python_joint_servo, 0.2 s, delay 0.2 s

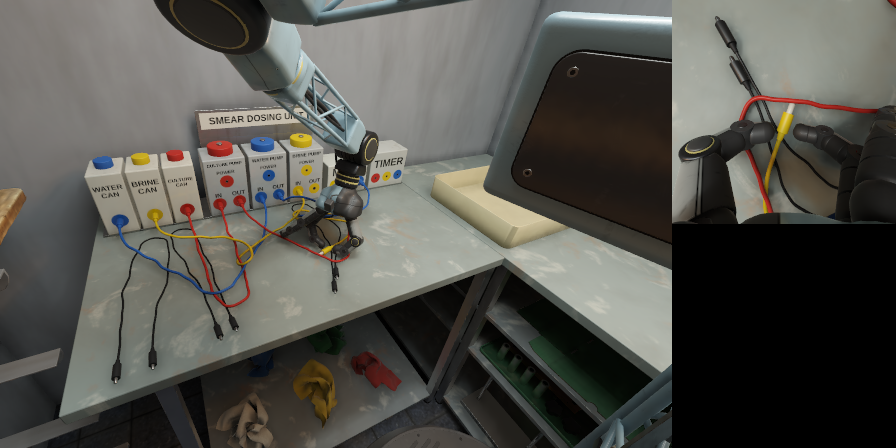R joints -28 97 -50 100 -75 -74 79, 588 -54 807, -9 34 -94, 93 37 5, 22, tips 0 -24 157, 30 121 160, 0 21 160, -30 125 157. Torso joints 803. Camera 119 391 1332, 59 -58 -56, -67 -74 7
arm.servo_j([-0.485, 1.696, -0.881, 1.741, -1.310, -1.285, 1.372])
arm.gripper.move(0.022)
arm.move_thumb(0.000, -0.024, 0.157)
arm.move_index(0.030, 0.121, 0.160)
arm.move_middle(0.000, 0.021, 0.160)
arm.move_ring(-0.030, 0.125, 0.157)
torso.move(0.803)

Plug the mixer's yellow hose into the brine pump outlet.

arm.servo_j([-0.482, 1.696, -0.880, 1.739, -1.307, -1.285, 1.366])
arm.gripper.move(0.015)
arm.move_thumb(0.000, -0.024, 0.158)
arm.move_index(0.030, 0.125, 0.157)
arm.move_middle(0.000, 0.013, 0.160)
arm.move_ring(-0.030, 0.124, 0.157)
